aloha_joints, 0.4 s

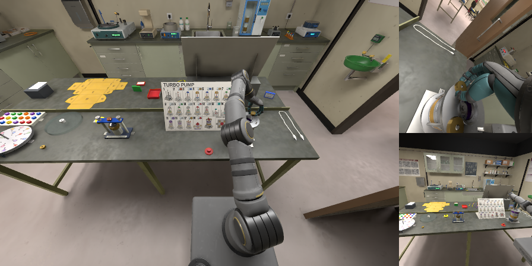R joints -15 60 -50 42 2 93 93, 574 -137 198, -1 -4 -100, -34 -94 4, 21, tips 12 22 104, 20 56 105, 5 55 105. Torso joints 569. Base. Head 0 50. Camera 17 159 687, 64 0 -77, 0 -100 0
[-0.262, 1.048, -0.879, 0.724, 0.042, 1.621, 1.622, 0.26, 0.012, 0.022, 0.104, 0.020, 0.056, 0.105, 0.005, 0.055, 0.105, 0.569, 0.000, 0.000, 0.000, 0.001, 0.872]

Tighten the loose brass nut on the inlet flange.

[-0.396, 0.904, -0.891, 1.013, -0.036, 1.354, 1.456, 0.34, 0.012, 0.019, 0.105, 0.020, 0.060, 0.106, 0.005, 0.059, 0.105, 0.570, 0.000, 0.000, 0.000, 0.002, 0.872]
